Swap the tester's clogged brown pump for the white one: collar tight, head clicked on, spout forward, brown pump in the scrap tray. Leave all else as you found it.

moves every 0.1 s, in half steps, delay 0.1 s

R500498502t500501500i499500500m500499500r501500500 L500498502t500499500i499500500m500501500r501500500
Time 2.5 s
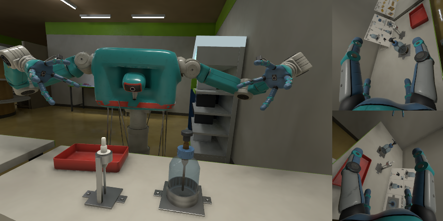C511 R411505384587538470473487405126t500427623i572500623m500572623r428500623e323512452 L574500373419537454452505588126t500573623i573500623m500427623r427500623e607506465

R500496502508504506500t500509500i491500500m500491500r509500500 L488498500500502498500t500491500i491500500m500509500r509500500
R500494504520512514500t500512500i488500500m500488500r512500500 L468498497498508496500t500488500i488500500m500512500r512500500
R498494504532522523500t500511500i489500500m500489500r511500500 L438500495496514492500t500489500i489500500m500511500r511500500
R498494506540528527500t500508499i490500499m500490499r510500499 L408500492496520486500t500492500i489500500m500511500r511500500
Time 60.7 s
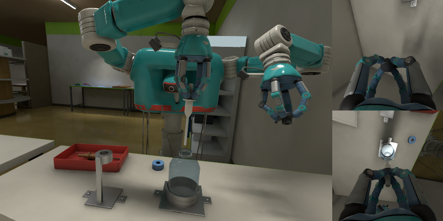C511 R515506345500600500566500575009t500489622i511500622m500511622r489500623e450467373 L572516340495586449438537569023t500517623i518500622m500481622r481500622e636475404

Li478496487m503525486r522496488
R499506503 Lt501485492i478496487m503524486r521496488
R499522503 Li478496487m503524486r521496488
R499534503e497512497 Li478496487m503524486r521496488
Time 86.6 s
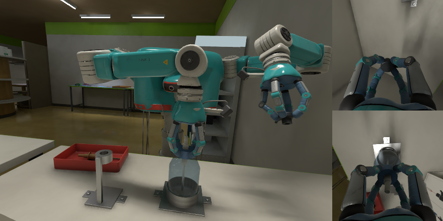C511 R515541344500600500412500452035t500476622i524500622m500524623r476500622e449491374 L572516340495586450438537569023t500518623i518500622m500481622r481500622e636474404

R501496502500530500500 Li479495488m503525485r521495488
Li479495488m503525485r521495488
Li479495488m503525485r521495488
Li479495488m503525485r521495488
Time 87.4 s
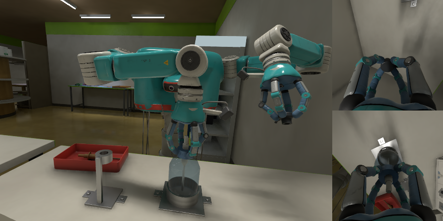C511 R515541345500600500403500478035t500477622i526500623m500525623r478500622e449491374 L572516340495586450438537569023t500518623i518500622m500481622r481500622e636474404

R500496500500538500500 Li479495488m503525485r521495488
R500496500500526500500 Li479495488m503525485r521495488
R500494500 Li479495488m503525485r521495488
Li479495488m503525485r521495488
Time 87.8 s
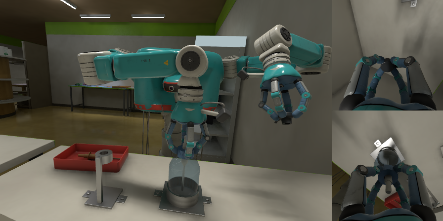C511 R515542345500600500400500500034t500476622i525500622m500524622r477500622e449492374 L572516340495586450438537569023t500518623i518500622m500481622r481500622e636474404

Li479495488m503525485r521495488
Rt500514494i479500491m501478490r519500491 Li479495488m503525485r521495489
Rt500504499i493500498m500493498r506500498 Li479495488m503525485r521495489
Rt500499500i501500500m500501500r499500500 Li479495488m503525485r521495488
Rt500498500i502500500m500502500r499500500 Li479495488m503525485r521495488
Rt500497500i504500500m500503500r498500500 Li479495488m503525485r521495488
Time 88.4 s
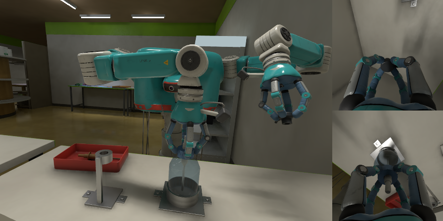C511 R515541344500600500400500502037t500475623i525500622m500525623r475500622e449492374 L572516340495586450438537569023t500518623i518500622m500481622r481500622e636474404

Rt500496500i504500500m500505500r496500500 Li479495488m503525485r521495488
Rt500494500i506500500m500507500r493500500 Li479495488m503525485r521495489
Rm500505500 Li479495488m503525485r521495489
Li479495488m503525485r521495488
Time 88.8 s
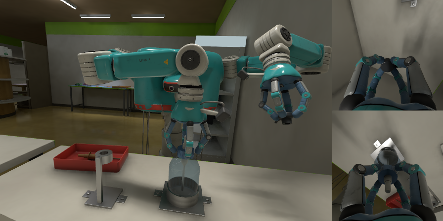C511 R515541344500600500400500503047t500470623i530500622m500530623r471500623e449492374 L572516340495586449438537569023t500518623i518500622m500481622r481500622e636474404

Rt500498500 Li479495488m503525485r521495488
Rm500501500 Li479495488m503525485r521495488
Li479495488m503525485r521495489
Ri501500501 Li479495488m503525485r521495489
Li479495488m503525485r521495488
R499492503 Li479495488m503525485r521495488
R499476503 Li479495488m503525485r521495488
